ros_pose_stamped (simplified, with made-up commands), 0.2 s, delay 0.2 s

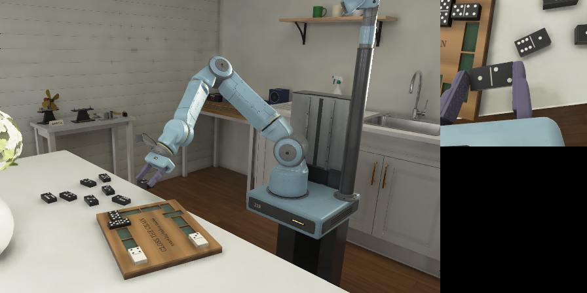R 608 -189 77, 78 0 -62, -3 -100 -3, 55. Base. Camera 1201 719 488, -69 -67 -27, -70 72 3
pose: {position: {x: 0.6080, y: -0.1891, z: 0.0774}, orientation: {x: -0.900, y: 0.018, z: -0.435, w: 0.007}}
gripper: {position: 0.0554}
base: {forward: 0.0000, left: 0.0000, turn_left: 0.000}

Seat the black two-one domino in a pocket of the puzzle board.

pose: {position: {x: 0.6141, y: -0.0915, z: 0.0776}, orientation: {x: -0.903, y: 0.084, z: -0.421, w: -0.016}}
gripper: {position: 0.0527}
